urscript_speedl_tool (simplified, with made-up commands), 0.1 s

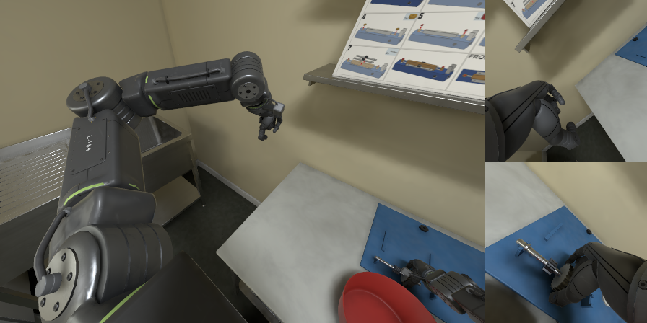R 579 688 183, -1 100 0, 66 1 75, 37, tips 13 4 105, 13 72 105, 5 37 62, -8 34 55, -18 33 50. L 80 265 425, 0 100 0, -65 -1 -76, 22, tips 13 -15 91, 14 -63 91, 6 -36 62, -8 -34 55, -18 -33 50. Base. Head 41 40. Camera 731, 0 65 76, 100 0 0

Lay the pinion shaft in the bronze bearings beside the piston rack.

right: speedl(in_tool([0.000, 0.000, 0.000, 0.00, 0.00, 0.00]), a=5)
right: rq_move(152)
right: set_thumb([0.000, 0.000, 0.000])
right: set_index([0.000, -0.015, 0.000])
right: set_middle([0.000, 0.000, 0.000])
right: set_ring([0.000, 0.000, 0.000])
right: set_little([0.000, 0.000, 0.000])
left: speedl(in_tool([0.000, 0.000, 0.000, 0.00, 0.00, 0.00]), a=5)
left: rq_move(184)
left: set_thumb([0.000, 0.000, 0.000])
left: set_index([0.000, 0.000, 0.000])
left: set_middle([0.000, 0.000, 0.000])
left: set_ring([0.000, 0.000, 0.000])
left: set_little([0.000, 0.000, 0.000])
set_base([0.000, 0.000, 0.00])
set_head([0.00, 0.00])
